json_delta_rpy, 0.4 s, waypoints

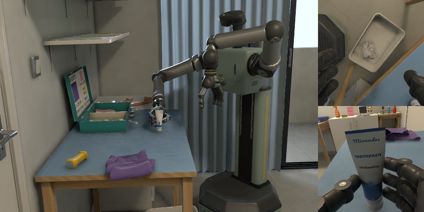R 665 6 848, 59 80 -13, 81 -59 0, 27, tips 0 -22 144, 23 23 146, 0 22 146, -23 22 146. L 499 214 951, 1 0 -100, 100 0 1, 89, tips 0 54 145, 23 -53 147, 0 -52 147, -23 -53 147. Base. Camera 1671 1380 1352, -57 -78 -24, -80 60 -3

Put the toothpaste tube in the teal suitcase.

{"right": {"position": {"x": -3.9, "y": -14.2, "z": 39.0}, "rotation": {"roll": -5.6, "pitch": 4.2, "yaw": -0.3}, "grip": 0.09, "thumb": {"thumb_x": 0.0, "thumb_y": 8.8, "thumb_z": -3.0}, "index": {"index_x": 0.0, "index_y": -6.5, "index_z": -1.8}, "middle": {"middle_x": 0.0, "middle_y": -5.5, "middle_z": -1.1}, "ring": {"ring_x": 0.0, "ring_y": -3.5, "ring_z": -0.9}}, "left": {"position": {"x": -0.3, "y": 0.0, "z": -0.1}, "rotation": {"roll": -0.1, "pitch": 0.0, "yaw": 0.0}, "thumb": {"thumb_x": 0.0, "thumb_y": 0.0, "thumb_z": -0.2}, "index": {"index_x": 0.0, "index_y": 0.7, "index_z": -0.7}, "middle": {"middle_x": 0.0, "middle_y": -0.4, "middle_z": 0.0}, "ring": {"ring_x": 0.0, "ring_y": 0.3, "ring_z": 0.1}}, "base": {"forward": 0.0, "left": 0.1, "turn_left": 0.0}}
